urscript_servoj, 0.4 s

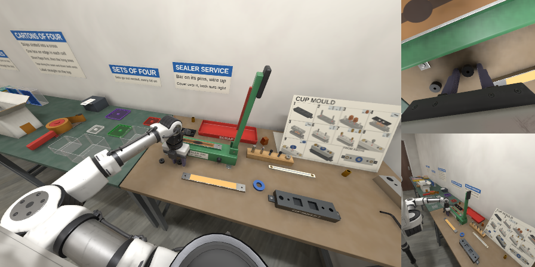R joints -93 92 89 117 -93 -89 -20, 603 241 813, 1 -3 -100, -7 -100 3, 41. Torso joints 539. Base. Camera 251 25 1340, 72 22 -65, 29 -96 0
servoj([-1.6240, 1.6004, 1.5447, 2.0401, -1.6302, -1.5558, -0.3512])
rq_move(161)
set_torso([0.539])
set_base([0.000, 0.000, 0.0000])

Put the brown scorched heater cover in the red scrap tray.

servoj([-1.6207, 1.6102, 1.5244, 2.0344, -1.6477, -1.5706, -0.3504])
rq_move(159)
set_base([0.000, 0.000, 0.0001])
